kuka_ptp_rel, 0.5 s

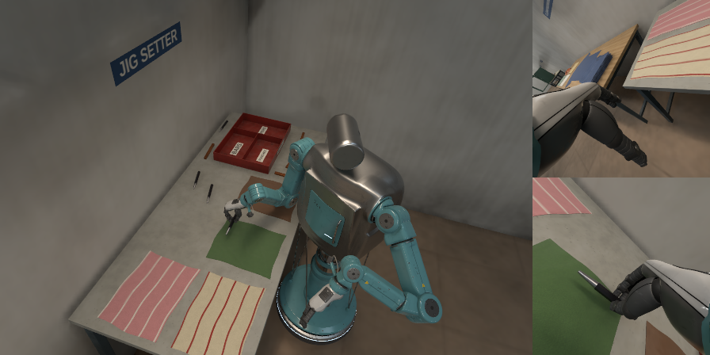R joints 6 7 -3 135 -26 -111 46, 381 -319 66, 0 0 -100, 58 -82 0, 8, tips 15 34 124, 20 57 126, 4 58 125. L joints 32 57 -22 139 42 -93 51, 426 271 162, 0 0 -100, -100 -1 0, 96, tips 15 12 123, 21 -106 124, 4 -106 125. Torso joints 294. Base. Camera 974 597 1292, -49 -57 -66, -80 60 6

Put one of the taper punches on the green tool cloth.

R: PTP_REL {A1 0.92, A2 -6.83, A3 -15.37, A4 -2.83, A5 -12.94, A6 -3.13, A7 6.15}
R: GRIP(0.0)
L: PTP_REL {A1 0.02, A2 -0.06, A3 -0.08, A4 -0.04, A5 -0.08, A6 -0.01, A7 -0.01}
